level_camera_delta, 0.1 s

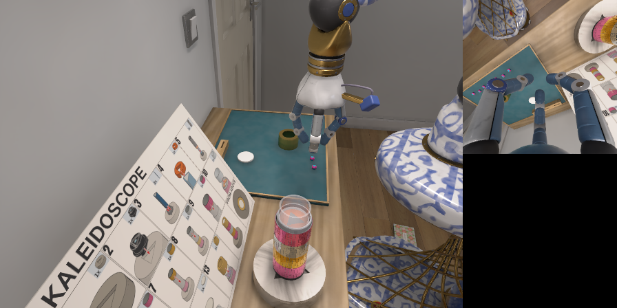R 149 354 495, -1 100 -1, -97 -1 -25, 26, tips 0 -21 146, 18 10 146, -18 10 146. Base. Camera 1364, -3 61 79, 100 5 0

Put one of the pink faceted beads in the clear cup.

R519522550500487500491t500505499i495497498m505497498 B500500500
